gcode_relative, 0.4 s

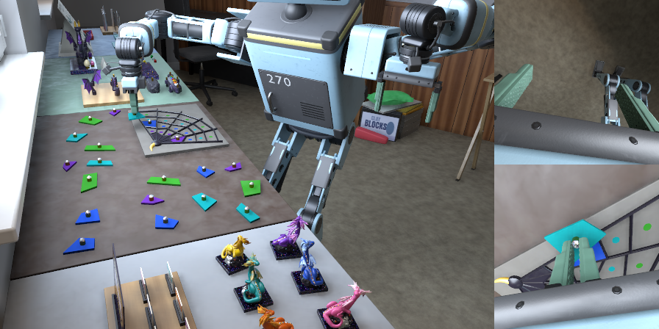R 427 -444 877, 0 0 -100, -79 -62 0, 9. L 368 429 1050, 0 0 -100, 0 -100 0, 110. Base. Camera 1369 626 1388, -75 -48 -46, -55 84 3

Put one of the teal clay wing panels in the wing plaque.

T1 G91 G1 X-69.6 Y33.2 Z-2.9 A-0.1 B-0.3 C34.1 S0.1
